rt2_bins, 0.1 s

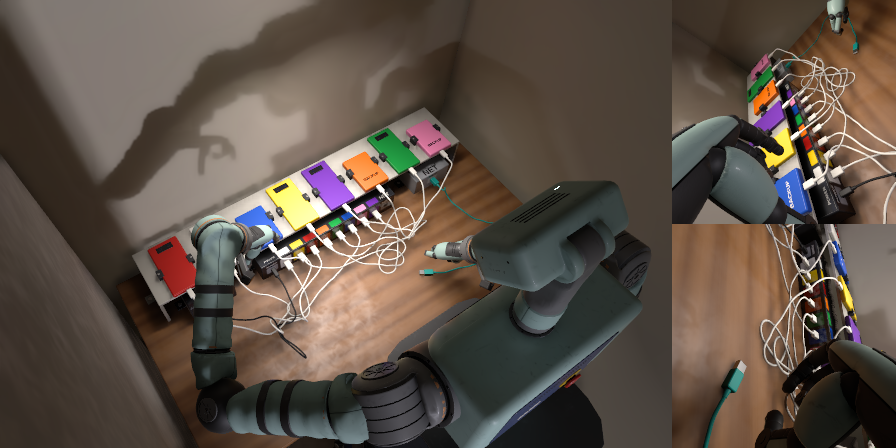R 308 -181 868, 24 -25 -94, 74 68 0, 11, tips 14 22 91, 14 56 91, 6 37 62. L 475 226 1042, 9 3 -100, -26 97 0, 51, tips 13 4 104, 13 -82 105, 5 -37 62. Base. Camera -86 446 2074, 44 -32 -84, -56 -83 2

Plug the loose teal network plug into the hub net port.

0 130 138 129 127 126 153 218 128 128 128 128 128 128 128 128 128 128 128 128 128 128 128 93 128 128 128 128 128 128 128 128 128 128 128 128
